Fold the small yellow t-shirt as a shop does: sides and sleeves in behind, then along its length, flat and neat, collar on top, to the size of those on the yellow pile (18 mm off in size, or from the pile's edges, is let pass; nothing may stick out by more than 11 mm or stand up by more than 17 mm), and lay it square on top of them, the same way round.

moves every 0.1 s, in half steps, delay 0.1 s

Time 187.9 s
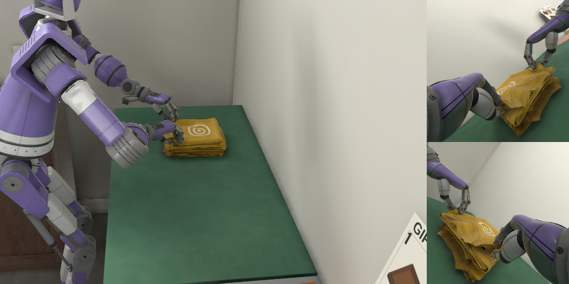C530 R471731644546582535564442550005t515537624i521556625m504557625r487557621e444681543 L466732689553582478424557531002t515462625i521445626m504445626r488444621e363671735

R502496501t500494500i500506500m500506500r500506500 L503496499t499507500i500495501m500493500r500493500
R499494502m500503500 L500496500t499504500i499499501m500496500r500496500
R495494502t500491500i500508500m500509500r500509500 L495496502t500509500i500493500m500491500r500491500
R488494501t500497500i500502500m500502500r500503500 L489494503t500502500i500499500m500498500r500498500
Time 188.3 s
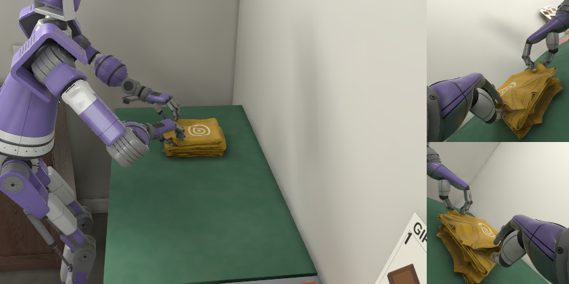C530 R472730644546582535564442550018t515531624i521564625m504563625r487563621e444681544 L466731689553582478424557531012t515467624i521439626m504440625r488439621e363671734

R483496498t500493500i500506500m500506500r500506500e503498499 L483494503t500506500i500494500m500494500r500494500
R481496493t500491500i500509500m500509500r500509500 L480492503t500509500i500491500m500491500r500491500
R480492490 L476490503t500512500i500488500m500488500r500489500
R479490489 L475486505r500492500
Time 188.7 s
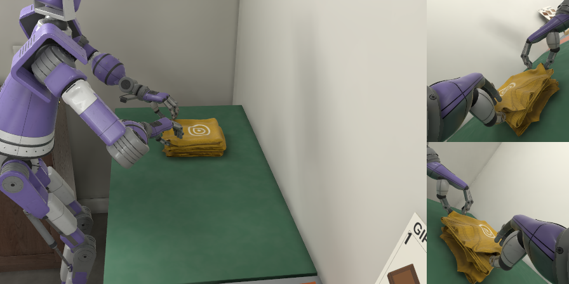C530 R469729644546582536564442550035t515522624i521572625m504572625r487573621e444681543 L463730690553582478424557531029t515475624i521431626m504431626r488431621e361669735

R480488487 L474484502r500496500
R483488489 L479482501
R490492493 L488488501
R496496498 L496496500
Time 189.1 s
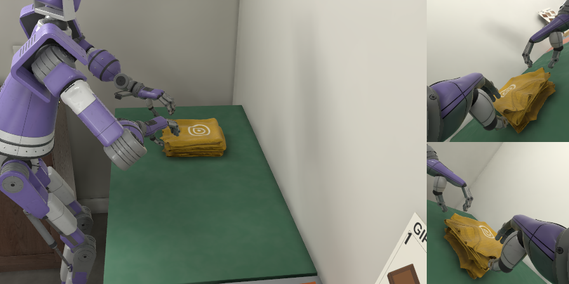C530 R464726642546582536564442550046t515517624i521577625m504577625r487578621e443680541 L458727691553582479424557531045t515483624i521423626m504423626r488423621e357665737

hold
hold
R500494500497502505500 L502494501502498505500e504490505
R502488501495504511500 L503486499503494511500e512476511
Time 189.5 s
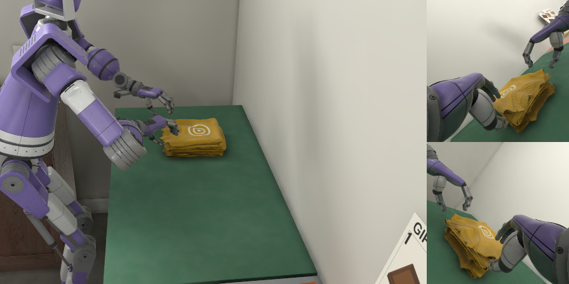C530 R464726641546582535564442550046t515517624i521577625m504577625r487578621e443680540 L457726691553582478424557531045t515483624i521423626m504423626r488423621e356664738

R504484502491506513500 L504482497503494515500
R504480502490508515500 L504480497503494517500
R503476504490508515500 L504476500504492518500
R503472504490508515500 L503474499506492519500
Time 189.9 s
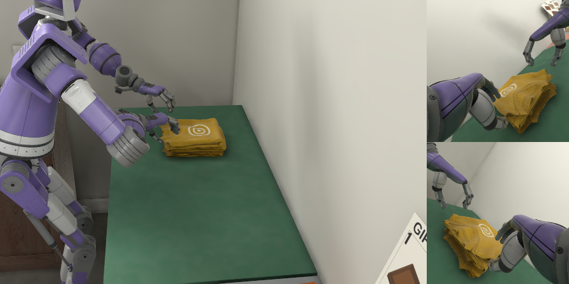C530 R464723641539587529571451550046t515517624i521577625m504577625r487578621e445679542 L458723690546587482418549529045t515483624i521423626m504423626r488423621e361657740

R504470502490508515500e523478516 L502474501506492519500
R505468503491508518500e525476517 L504470500504492518500
R507470504492508516500e524478519 L507470499504492518500
R508472502489508517500 L507472499503492520500
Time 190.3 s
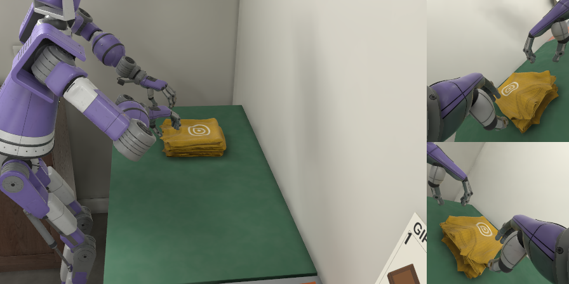C530 R465717641530593521579463549046t515517624i521577625m504577625r487578621e450675546 L458717691535593488411537525045t515483624i521423626m504423626r488422621e366648743

R510470503490506515500 L509470500503492520500
R512470504490506515500 L512470499503492520500
R514474503490508515500 L516474499506490519500
R521476504489508517500 L521476499506490519500
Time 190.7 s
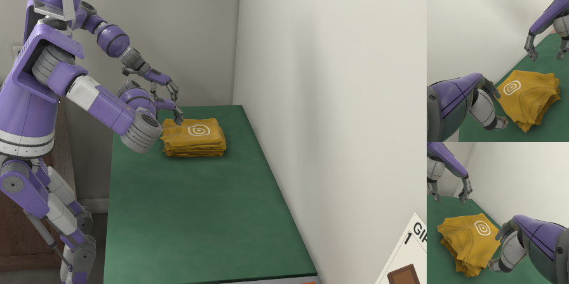C530 R466711642520597513585476547046t515517624i521577625m504577625r487578621e454671550 L460711691523597493405524521045t515483624i521423626m504423626r488422621e371642743

R524476506491508518500 L522476500504492518500
R524478506492508516500 L523478503504492518500
R524480506490508515500 L524480501504492518500
R523482507490508515500 L524482501504492518500
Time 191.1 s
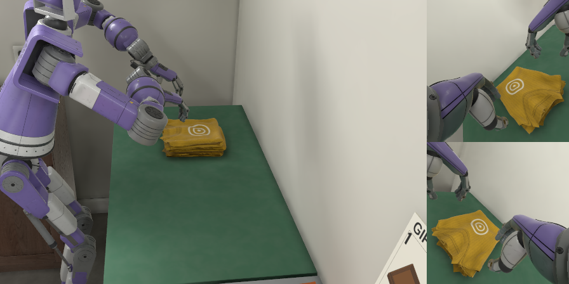C530 R470706642509599506590490542046t515517624i521577625m504577625r487578621e458667554 L464707691510599497402510515045t515483624i521423626m504423626r488422621e380637742

R520486506494506512500 L520486501503494515500
R518488505496502507500 L518486500
R513492500 L513490500
hold
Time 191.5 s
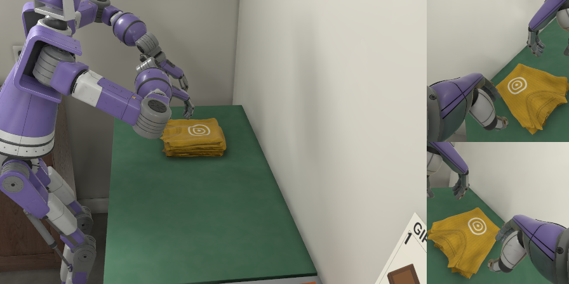C530 R474703643500600500592500539046t515517624i521577625m504577625r487578621e460664558 L468703691500600500401500511045t515483624i521423626m504423626r488422621e387634740

R502498501
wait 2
Lt503499500i500497500
Lt526486499i501481499m500489502r500496501
Lt548464488i503461491m500472502r499486501
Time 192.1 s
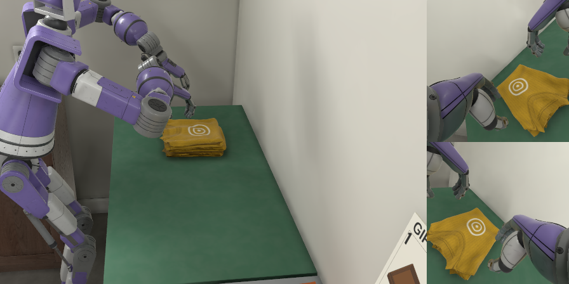C530 R475703643500600500592500539046t515517624i521577625m504577625r487578621e460663558 L469703691500600500401500511046t516483624i521422626m504423626r488422621e388634740

Lt549444470i504447479m500441488r497454492
Lt523435457i504455474m500440477r496449485
Lt490444460m501462480r496457480
Lt483468477m501483486r498477483
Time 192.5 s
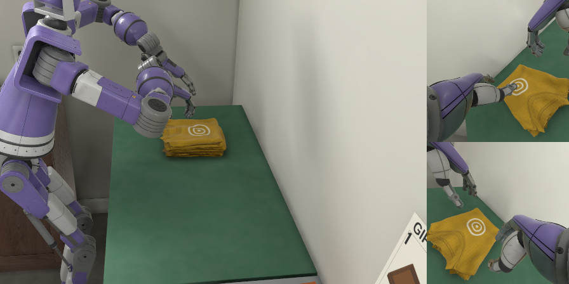C530 R475703643500600500592500539046t515517624i521577625m504577625r487578621e460663558 L469703691500600500401500511047t573428597i525367607m504365617r485380616e388634740

Lt489487490i501497496m500493493r499488489
Lt496496498
Rt503501501i500503501
Rt526513500i501514500m500510502r500504501 Lt498500501
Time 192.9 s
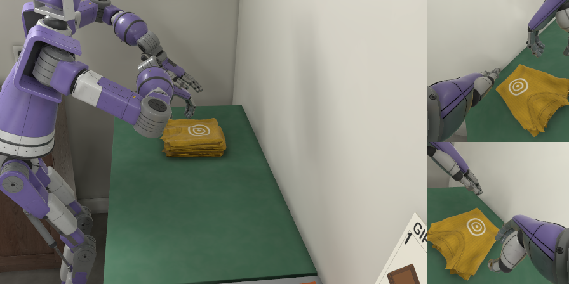C530 R475703643500600500592500539046t515517624i521577625m504577625r487578621e460663558 L469703691500600500401500511029t558397574i527358598m504348603r483356599e388634740

Rt548535488i503537493m500533502r499514501 Lt500500501
Rt549556471i505554478m500556491r498539496 Lt499500501
Rt524565457i504545477m500556480r496552484 Lt501500500
Rt493556459i503527480r497542481 Lt501500500
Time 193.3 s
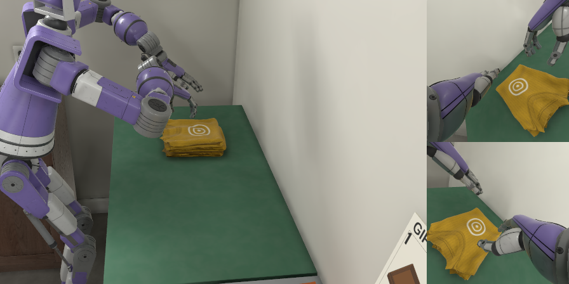C530 R475703643500600500592500539050t563548614i524615618m504612627r486596623e460663558 L468703691500600500401500511029t556396574i527357597m504347602r482355598e388634740

Rt484533475r498522486 Lt499500500
Rt489513491i501505494m500508492r499510491 Lt501500500
Rt494505497m500506494r499508492 Lt499500500
R504506502501502498500t497502500 L503504499
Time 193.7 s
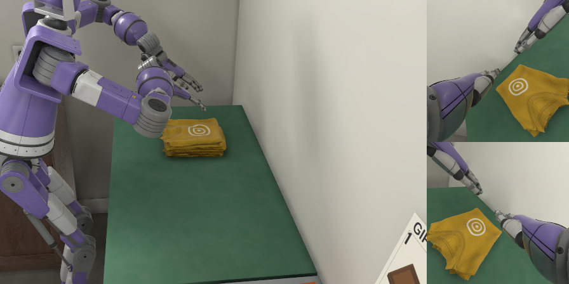C530 R475703643500600500592500539027t560602574i527642599m504647608r483638604e460663558 L468703691500600500401500511029t556396574i527357597m504347602r482355598e388634740

R509516505503502495500t497501501m500503498 L509514496500498496500
R513526509502502492500t499500501r500501499e497508501 L518526491500498491500
R517532511503500490500e496510503 L522532489499500488500
R520538513505500489500t498500500e494516504 L524538488499500488500
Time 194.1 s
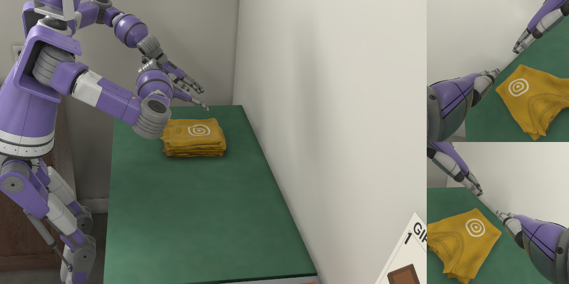C530 R477706644503600501592497538029t556604574i527644596m504654602r482645597e460664559 L470705691503600500401503510029t556396574i527357597m504347602r482355598e389636740

R523546512505502491500t499500500 L526544489498500490500
R523548512505502491500m500500499 L528548489498500490500
R523550512505502491500t501500500 L527552491499498488500
R522554509504502488500m500500499 L524554492499498488500
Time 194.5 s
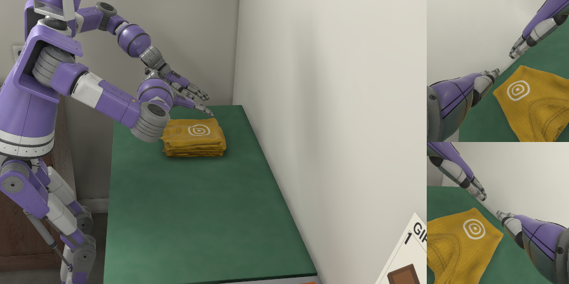C530 R482714647510599504592489537029t555604574i527644596m504653602r482645597e458668560 L476714688510599499401510510029t556396574i527357597m504347602r482355598e393642737

R521556508504502488500 L522554493499500488500
R519554507505500489500e487522507 L521554495499500488500e513540484
R518552505505500491500t501500500 L520554497498500490500
R516550504505500491500 L517550497498500490500
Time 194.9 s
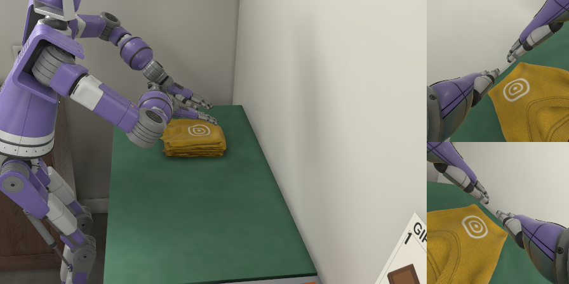C530 R487726649517598506591481536029t556604574i527644596m504653602r482645597e455674561 L481726687518598498402518510029t556396574i527357597m504347602r482355598e396652734

R514548503505502491500 L513548500499498488500
R510542503505502491500 L510542503500498491500
R508536502t498500500 L508536502
R506526501 L508526502499500497500
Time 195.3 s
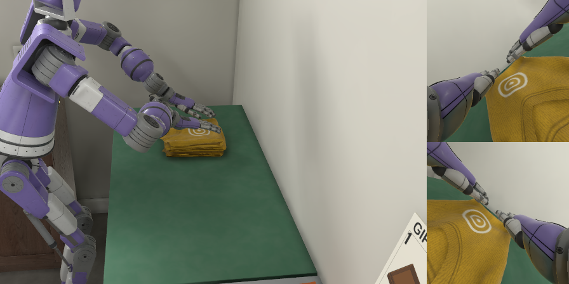C530 R490736650523597509590475535030t557604574i527644596m504653602r482645597e452679563 L485736687525597498403525509029t556396574i527357597m504347602r482355598e397661731

R504518500t499500500 L504518500
R500512500 L500514500
R498510499e501498503 L500510500
R500512500t498501500 L500512500
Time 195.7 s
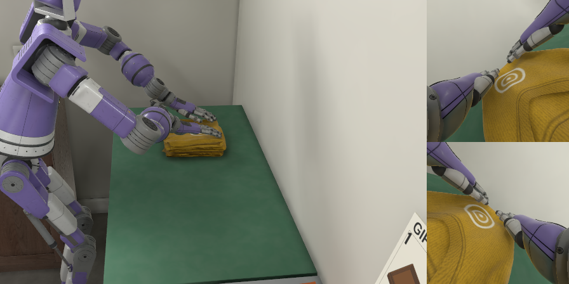C530 R491740650524597509590474534030t557603574i527644596m504653602r482645597e451681563 L486740687526597497404526509029t556396574i527357597m504347602r482355598e397664729

R502512501t499501500 L500512500
R500514500t501500500 L500514500
R500514500 L500514500
R500512500t500499500 L500514500
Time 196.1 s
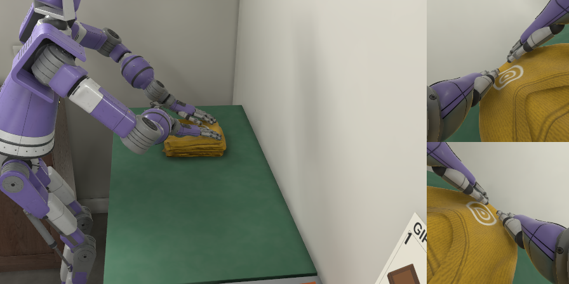C530 R491742650524597509590474534029t555604574i527644596m504653601r482645597e451681564 L486742687526597497404526509029t556396574i527357597m504347602r482355598e397666728

R500512500t499500500 L500510500
R500508500 L500506500
L500504500
hold
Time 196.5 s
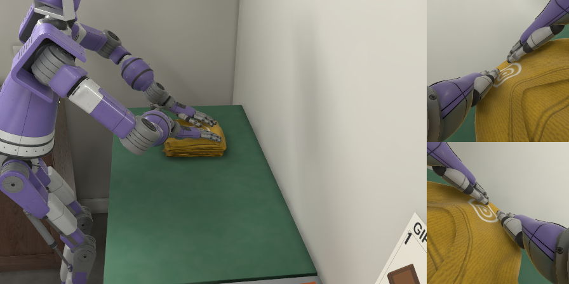C530 R491745650524597509590474534030t555604574i527644596m504653601r482645597e450682565 L486745687526597497404526509030t556396574i527357597m504347602r483355598e397667728

hold
hold
R503500499 L502502501
R503502499
R504502500 L504502500
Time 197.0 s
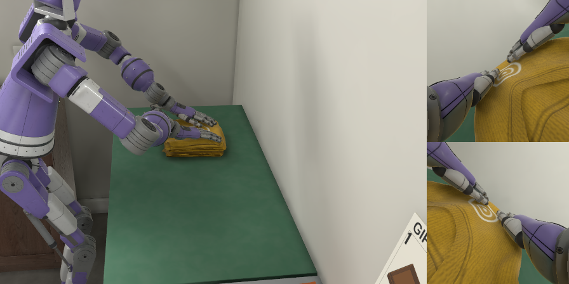C530 R491745650524597509590474534030t555604574i527644596m504653601r482645597e450682565 L486745687526597497404526509030t556396574i527357597m504347601r483355598e397667728

Lm501500501
R504500500 L504502500
Lm500501502
R504502502 L502500501
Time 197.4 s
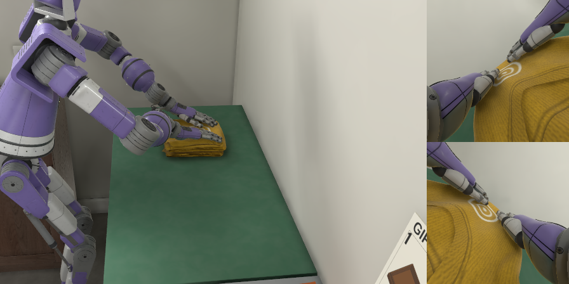C530 R492745650524597509590474534030t555604574i527644596m504653601r482645597e450682565 L487746687526597497404526509030t556396574i527357597m505346602r483355598e397668727

R502502501 L502500501m500501501
Lm500499499
hold
Lm500500499
Lm500501501
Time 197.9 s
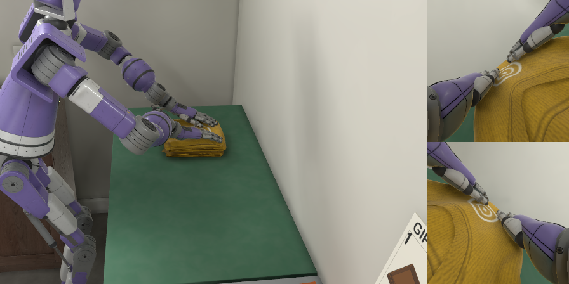C530 R492745650524597509590474534030t555604574i527644596m504653601r482645597e450682565 L487745687526597497404526509030t556396574i527357597m505345601r483355598e397668727

hold
hold
Lr500500499
L500502500
R500502500 L500504500
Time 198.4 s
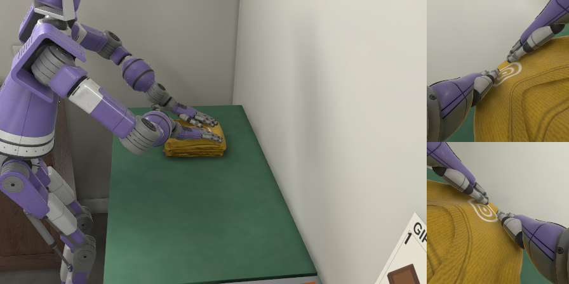C530 R492745650524597509590474534030t555604574i527644596m504653601r482645597e450682565 L487745687526597497404526509030t556396574i527357597m505346601r483355598e397668727

R500504500 L500504500
R500506500 L500504500r500500501
L500506500m500501501
R500504500
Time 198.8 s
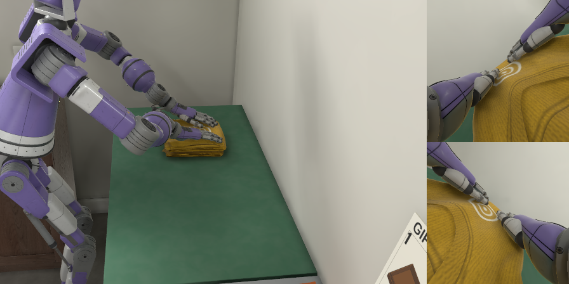C530 R492746650524597509590474534030t555604574i527644596m504653601r482645597e450683565 L487746687526597497404526509030t556396574i527357596m505346601r483355596e397668727

R502502501m500500501
R504502502 L502502501m499502502
Rm501499502r500499501 L504502502r500501501
R504502500 L504502500
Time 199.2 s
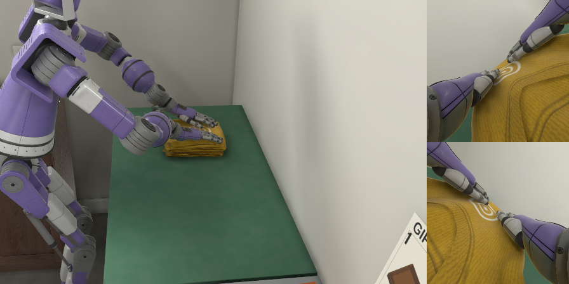C530 R492746650525596510590474534030t555604574i527644596m504654601r482645597e450683565 L487746687526596497404526509030t556396574i527357596m505346601r483354597e397669727

R504500500 L504502500i499500501r499501501
R504500500
Rm500499501 L502502501
L502502501
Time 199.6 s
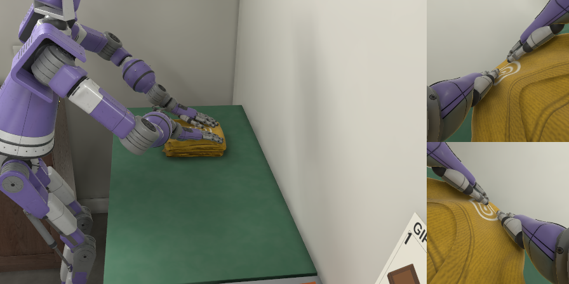C530 R493746650525596510590474534030t555604574i527644596m505654602r482645597e450683565 L488746687526596497404527509030t556396574i527356596m504346602r482355597e398669726

Li500501501m500502502
Lr500501500
hold
Rm500499500 Lm500501501
hold
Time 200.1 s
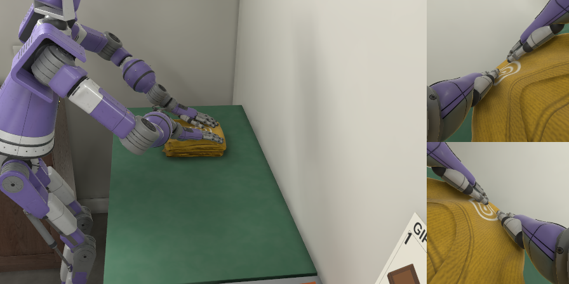C530 R493746650525596510590474534030t555604574i527644596m505653602r482645597e450683565 L488746687526596497404527509030t556396574i526357597m504347602r482356597e398669726

R502496501 L500496500i501500501
R500488500 L500488500
R500482500 L500482500r500501501e507480508
R500480500 L500480500i500500499m499500500r500500501
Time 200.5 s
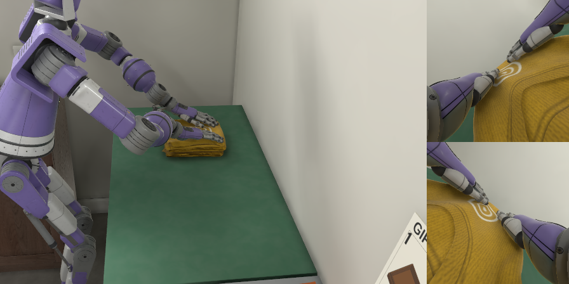C530 R493745650525596509590474534029t555604574i527644596m505653602r482645597e450682565 L488745687526596498404526509029t556396574i527357597m504347602r482356597e398668727

R500478500m500501500 L500478500m500499499
R498476499501500498500e509486496 L497476501500500500500r500499500
R489474499 L489476499501500498500
R479476498502500496500 L479476496500500496500
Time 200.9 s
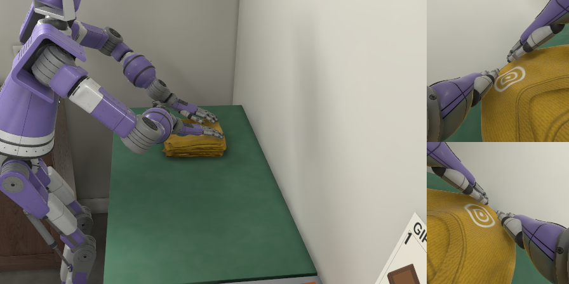C530 R493741650525596510590473534030t555604574i527644596m505654602r482644598e452680564 L488741687526597497404526509030t556396574i527357597m504347602r482355598e398664729

R472482497500500496500 L471482494500500496500
R471488496500500496500 L469488495500500496500
R469496495502500496500 L468494497500500496500
R467500494502500496500 L468500497498500495500
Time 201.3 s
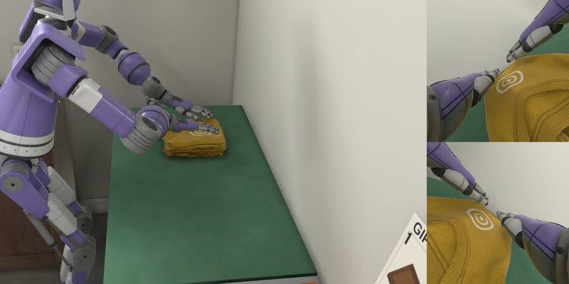C530 R488737650527596510589471534030t555604574i527644596m505654602r482644598e451680562 L483737686529596498405529509030t556396574i527357596m504347602r482355598e393663731

R465504493502500496500 L466502496
R465504493502500496500e492510494 L465504498499500497500
R470504493500500496500e494508495 L470504498500500496500
R473506495500500496500e493508496 L472506497500500496500
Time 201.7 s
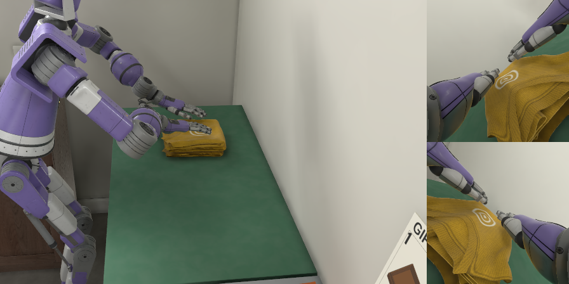C530 R481737648530595512588467533030t555604574i527644596m505654602r482644598e449683560 L475737686532595497406532508030t556396574i527357596m504347602r482355598e386665733

R479508496 L477508497
R483512498 L483512498
R487514498 L489514499
R490516497 L492518498
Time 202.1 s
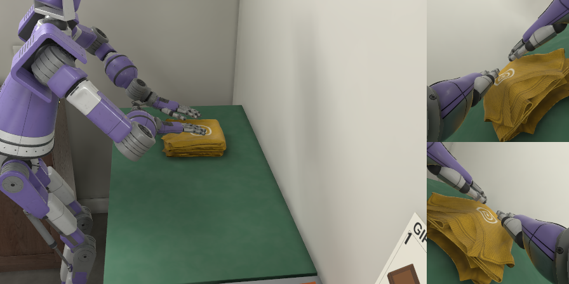C530 R476738647532594512588466533030t555604574i527644596m505654602r482644598e447685559 L471738685534594497406534508030t556396574i527357596m504347602r482355598e382667734

R494512499 L494512499
hold
hold
hold
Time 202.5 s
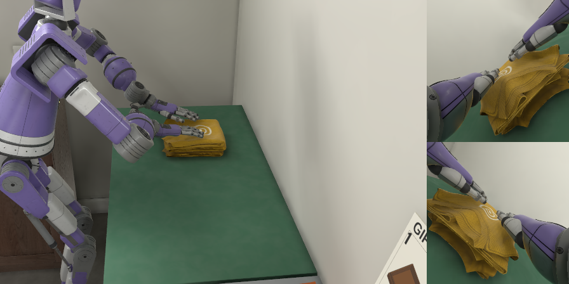C530 R475741647532594512588466533030t555604574i527644596m505654602r482644598e446686560 L469741685534594497406534508030t556396574i527357596m504347602r482355598e381668734

R502504501 L500504500
R502508501 L500508500
R500512500 L500514500
R500516500 L502516501e506504496
R500518500 L500518500
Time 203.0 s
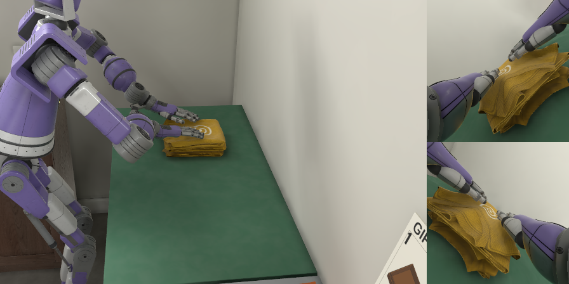C530 R475742647532594512588466533030t555604574i527644596m505654602r482644598e446686560 L469742685534594497406534508030t556396574i527357596m504347602r482355598e381669733

R498518499 L500516500
R499518497 L500516500
R500516500 L500516500
R502514501 L500514500
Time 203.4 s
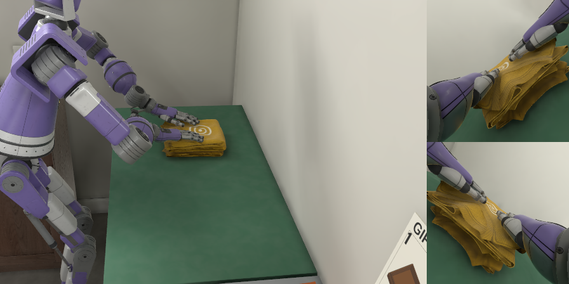C530 R475746647532594512588466533030t555604574i527644596m505654602r482644598e444688560 L469746685534594497406534508030t556396574i527357596m504347602r482355598e382670732

R500512500 L500512500
hold
hold
hold
